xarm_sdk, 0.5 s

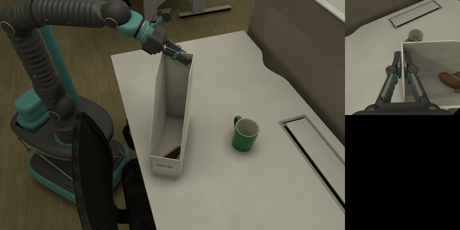R 605 116 995, 81 25 -53, 29 -96 -1, 3. Camera 878 -487 1508, -30 57 -76, 89 46 0
arm.set_servo_cartesian([604.9, 115.6, 994.5, -179.3, -58.1, 16.2])
arm.set_gripper_position(23)

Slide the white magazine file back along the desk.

arm.set_servo_cartesian([604.3, 115.6, 1000.4, -180.2, -58.2, 17.0])
arm.set_gripper_position(0)
